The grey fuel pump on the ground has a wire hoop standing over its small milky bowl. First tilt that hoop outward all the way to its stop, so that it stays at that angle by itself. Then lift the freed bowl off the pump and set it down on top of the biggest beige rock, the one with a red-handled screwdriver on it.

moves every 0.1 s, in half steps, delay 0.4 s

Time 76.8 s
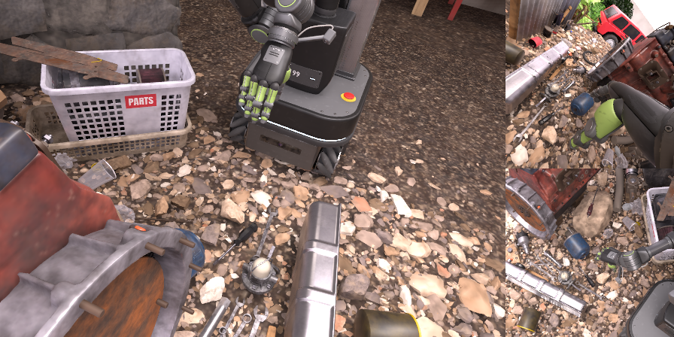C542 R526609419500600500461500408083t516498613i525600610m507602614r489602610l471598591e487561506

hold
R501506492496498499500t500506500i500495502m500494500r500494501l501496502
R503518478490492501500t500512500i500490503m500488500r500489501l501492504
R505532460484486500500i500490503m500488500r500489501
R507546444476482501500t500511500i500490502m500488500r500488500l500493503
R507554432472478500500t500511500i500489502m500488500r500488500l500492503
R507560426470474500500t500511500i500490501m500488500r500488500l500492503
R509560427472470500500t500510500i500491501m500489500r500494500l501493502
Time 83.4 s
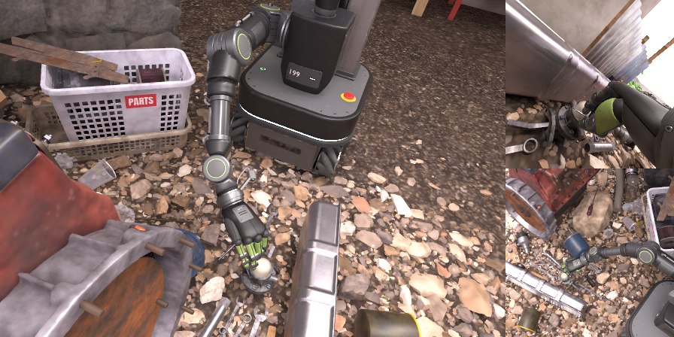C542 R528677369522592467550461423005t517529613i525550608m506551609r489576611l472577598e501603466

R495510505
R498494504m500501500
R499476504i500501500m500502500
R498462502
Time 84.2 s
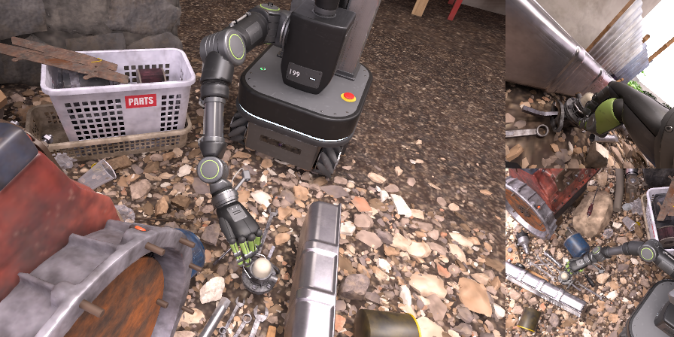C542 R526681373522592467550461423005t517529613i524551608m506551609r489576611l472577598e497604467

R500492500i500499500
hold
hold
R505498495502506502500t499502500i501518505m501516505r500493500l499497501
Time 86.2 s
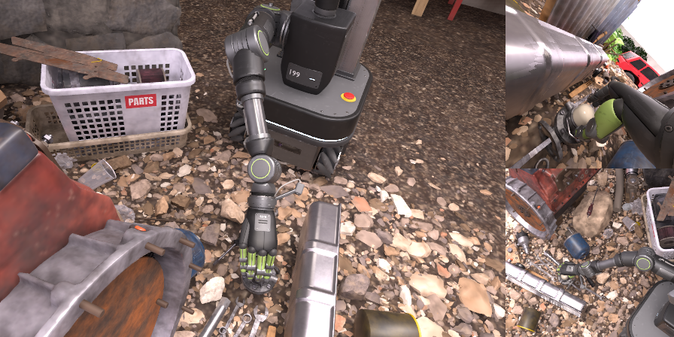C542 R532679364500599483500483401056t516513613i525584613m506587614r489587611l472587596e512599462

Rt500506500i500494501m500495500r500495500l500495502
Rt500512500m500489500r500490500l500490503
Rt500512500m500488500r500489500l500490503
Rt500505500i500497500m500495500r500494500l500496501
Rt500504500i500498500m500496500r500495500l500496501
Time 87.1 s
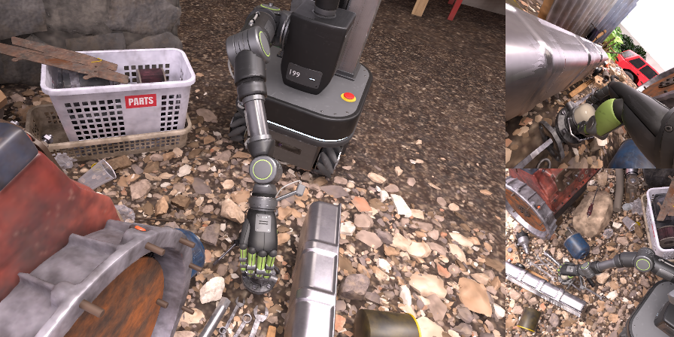C542 R532679364500598482499482402038t516523614i525578614m506577615r489577612l472578598e513599462

Ri500502500
Rt501508498i500501500m500497499r500498500l500499500
Rt501515497i500497500m500495499
Rt502520495i500493500m500494499
Rt501517496m500493499
R500492500i499493500m500492498r500499500l500499500
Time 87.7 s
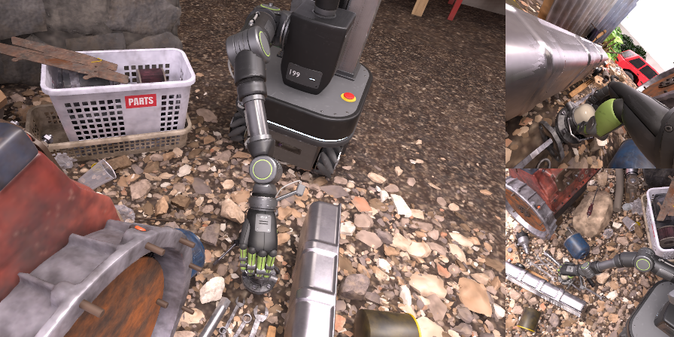C542 R532679364500598482499482402039t516522614i525577614m506577615r489574612l472575599e513599462

R500482500t502514496
R500466500t502510498i499496500m500493499
R498450500
R494438501
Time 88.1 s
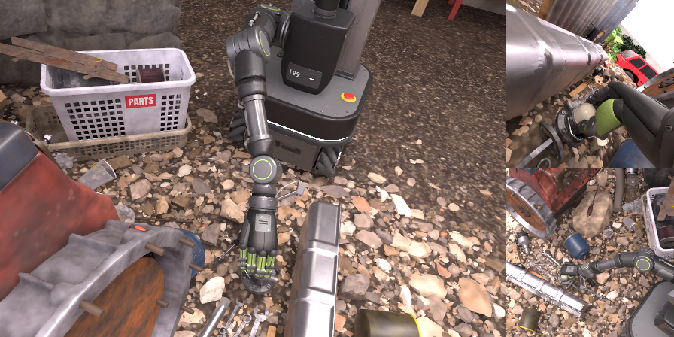C542 R532679364500598482499482402035t516526613i525577614m506577615r489572612l472574599e513599462

R486432502
R483436504i500497500
R483452504t501510498m500495499
R490472503t501509498i500498500
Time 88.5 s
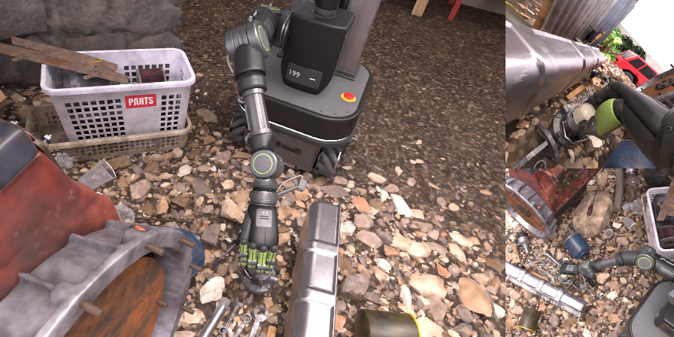C542 R532672364500598482499482402035t516525613i525577614m506576615r489572612l472573599e511594463

hold
Rt501508498
R500498502
hold
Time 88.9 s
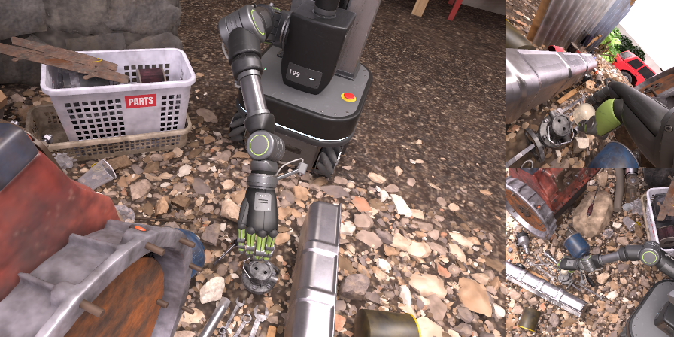C542 R529662365500598482499482402035t516525613i525577614m506576615r489572612l472573599e507589466

hold
R481488504500504500500t501511498i499497500
R461478507500508500500
R436466512500514500500t501512497i499495500m500493498r500499500l500499500
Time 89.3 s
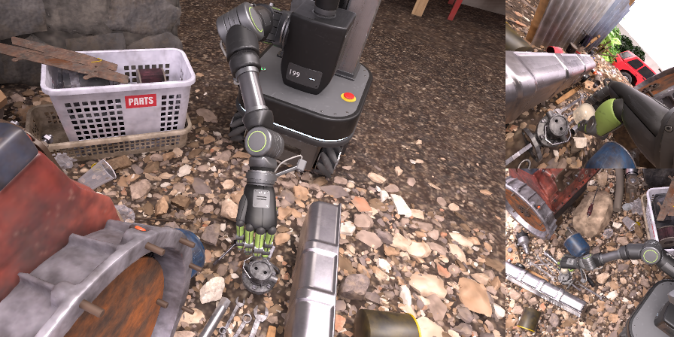C542 R528660365500598483499483402035t516525613i525577614m506576615r489572612l472573599e506588466

R419462518500518500500
R404460522500522500500t501511498
R396468523500526500500
R390478524502526500500i500496500
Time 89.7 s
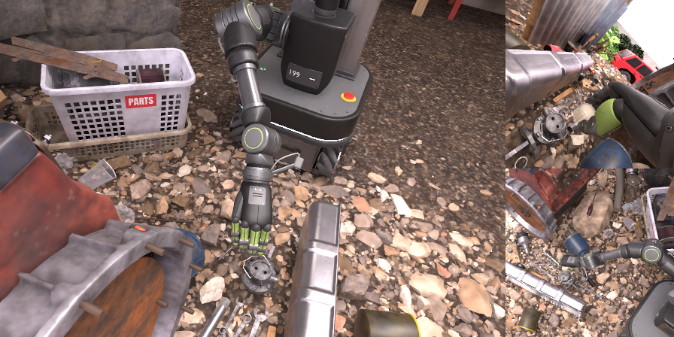C542 R525658366499598482496482402035t516525613i525577614m506576615r489572612l472573599e505587467

R388488524502526500500i500497500e473486525
R386494526500526502500t501511498m500494499e475490521
R388498524500526502500t501509498i500498500m500495499
R388498524500528500500
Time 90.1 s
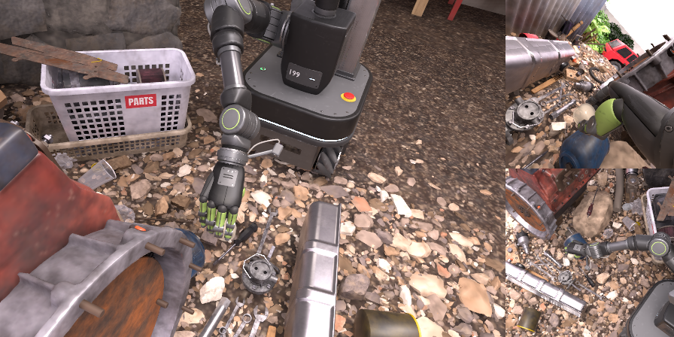C542 R506651370497598482482482403035t516525613i525576614m506575615r489571611l472572599e497581473

R386500524500528500500t501508498i500499500
R388498524500526502500t501507498
R388498524502526502500
R388498524500526502500t501509498i499497500
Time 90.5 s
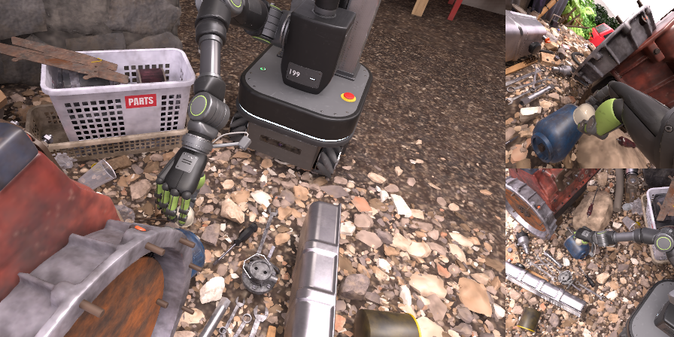C542 R484650375494598483465482408035t516525614i525576614m506575615r489571611l472572599e491579478

R388498524500526500500t501512498i499496500m501494499
R386498524500526500500t501514497i499495500
R390498524500526500500t501515497i500494500m500493499
R392502522500526502500t501512497i500496500
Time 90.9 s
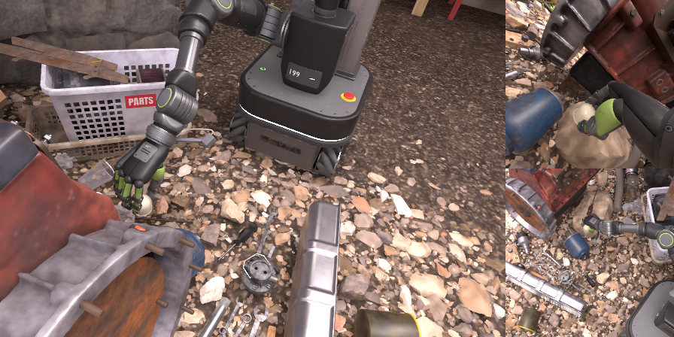C542 R461650380491599485448483416035t516524613i525577614m506575615r489571611l472572599e486582481

R405510520500524502500t501511498
R434528514500516502500t501509498i499497500m500495499
R467546508500508502500
R490548499t501509498
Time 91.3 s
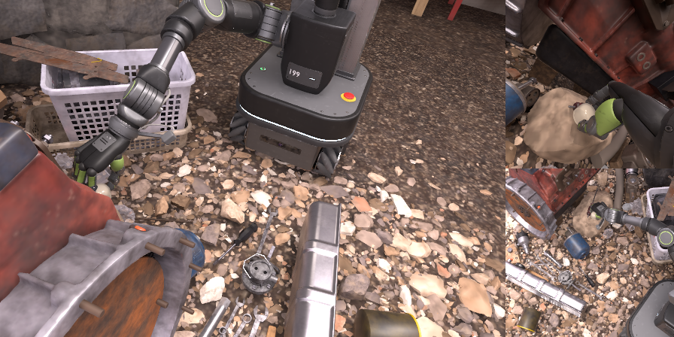C542 R435651386489599488432483428034t516526613i525576614m506576615r489571611l472572599e481591482

R498540498t501505499i500499500
R502526498
R502518500
R500508500
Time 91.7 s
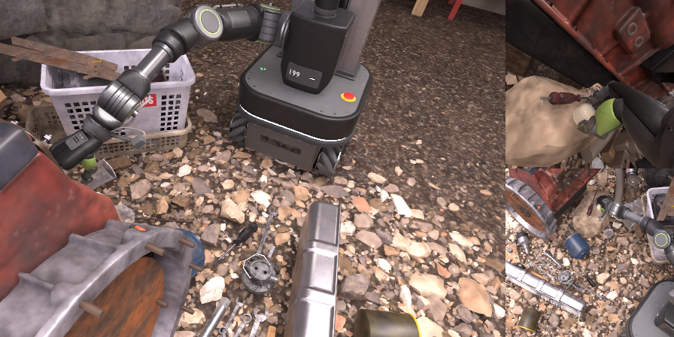C542 R423656388487599489426483435035t516525614i525576614m506576615r489571611l472572599e482599479

Rt501507499
hold
Rt501509498i499498500
Rt501510498
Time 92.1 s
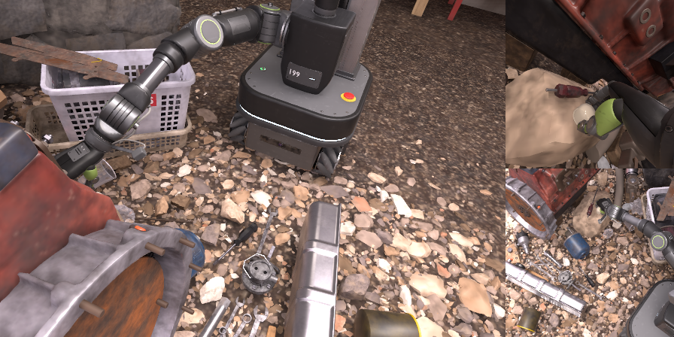C542 R423663388487599489426483435036t516524614i525577614m506575615r489571611l472572599e482603478

Rt500505499i500499500m500498499
Rt500499500i501500500m500499500
R502498502i500501500m500501500r500501500l500501500
Rt500498500i500502500m500502500r500502500l500502500
R500486500t500498500i500503500m500503500r500503500l500503500
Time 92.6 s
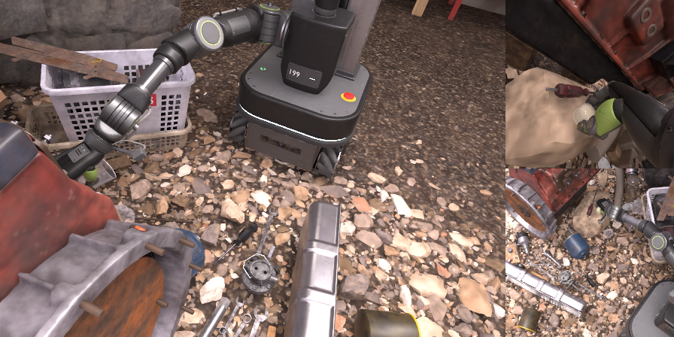C542 R423663388487598489426483435035t516524614i525576614m506575615r489571611l472572599e483603478

R500470500t500497500i500504500m500503500r500504500l500503500
R502448502t500492500i500508499m500508500r500512500l500509498
R503436504t500491500i500509499m500509500r500514500l500509498
R510426513i500506500
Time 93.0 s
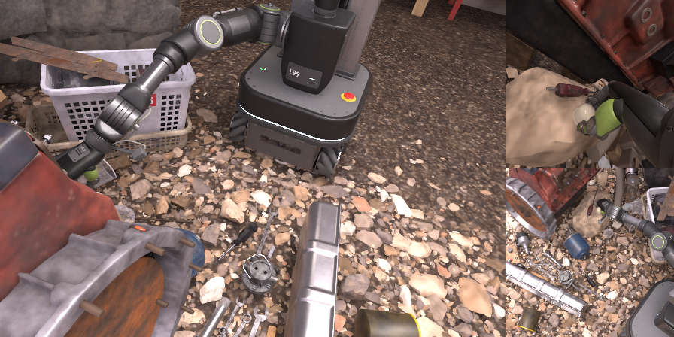C542 R423663388487598489426483435038t516523614i525577614m506577615r489571612l472573599e482603478

R521420527l500506498e491418541
R527420538t500499500l500505498
R529430540
R526446534
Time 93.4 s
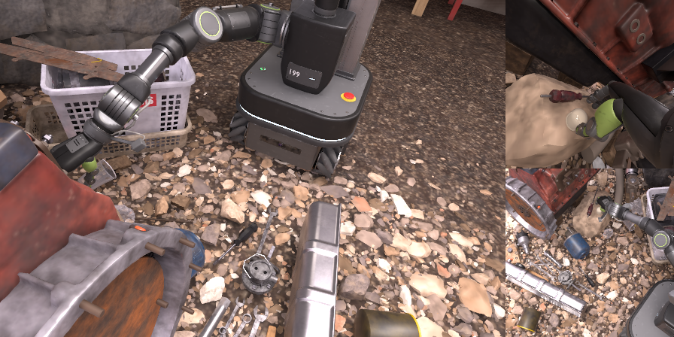C542 R423655389487598489426483435051t516516614i525583614m506584615r489582612l472579598e481598480

R519460525
R512474514
hold
R504496502
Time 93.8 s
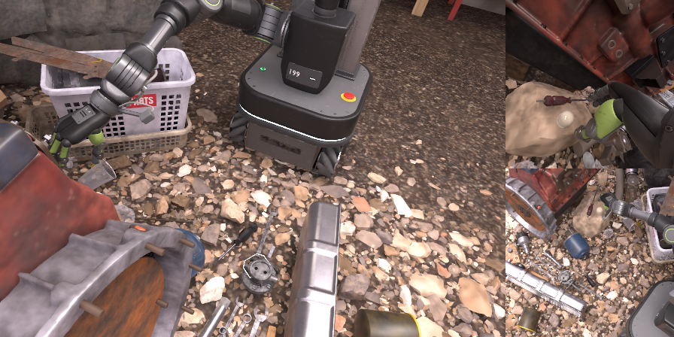C542 R428640395486598489426482435058t516513614i525587613m506587615r489587612l472583597e480582489

hold
hold
R500498500
hold
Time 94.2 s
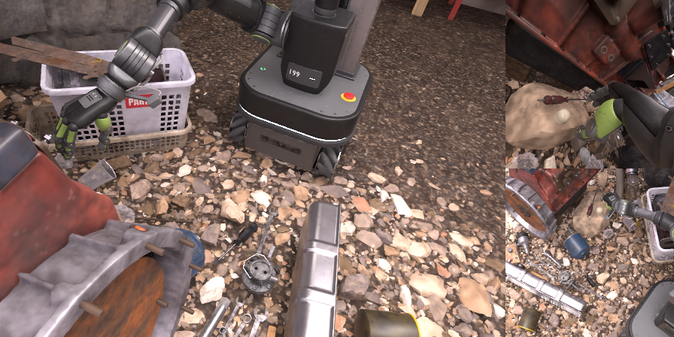C542 R431635398486598489426482435058t516513614i525587613m506587615r489587612l472584597e479577493

hold
hold
hold
hold
